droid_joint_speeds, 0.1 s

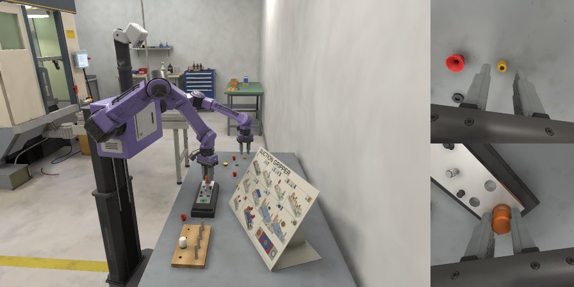R joints 130 -11 34 100 -23 -42 3, 430 4 87, 0 0 -100, -92 40 0, 26. L joints 84 66 76 77 -64 -84 -29, 525 470 47, 0 0 -100, 90 43 0, 34. Torso joints 821. Base. Camera 803 -1137 689, -26 90 -34, 96 27 -2

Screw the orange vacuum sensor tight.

[0.01, 0.00, 0.00, 0.01, 0.00, 0.00, 0.01, 0.85, 0.00, 0.01, 0.00, 0.01, 0.00, 0.00, 0.00, 0.64, 0.000, 0.000, 0.000, 0.00]
